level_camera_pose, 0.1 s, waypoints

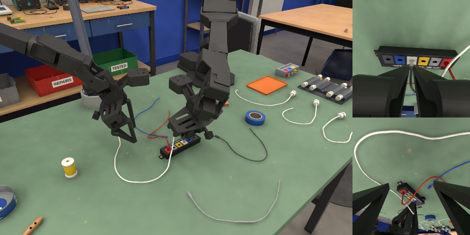R -104 399 526, 46 89 4, -17 5 98, 66. L 28 429 548, -29 88 36, -78 0 -62, 5. Camera 1268, 1 56 83, 100 -1 0
R474600382546589504483505598066 L507607387471588536422500438005

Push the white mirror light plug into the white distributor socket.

R474600382546589502484506598066 L507608387471588537421501438000
